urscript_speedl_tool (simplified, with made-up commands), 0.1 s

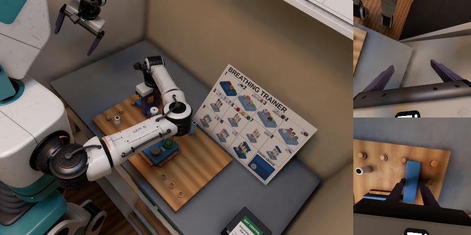R 15 949 774, 0 100 0, 75 0 67, 53. L -301 722 894, -43 89 15, -86 -45 22, 128. Base. Camera 993, 11 78 61, 99 -14 0

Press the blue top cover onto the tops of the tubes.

right: speedl(in_tool([0.005, 0.014, -0.006, 0.00, 0.00, -0.12]), a=5)
right: rq_move(150)
left: speedl(in_tool([0.000, 0.000, 0.000, 0.00, 0.00, 0.00]), a=5)
left: rq_move(0)
set_base([0.000, 0.000, 0.00])
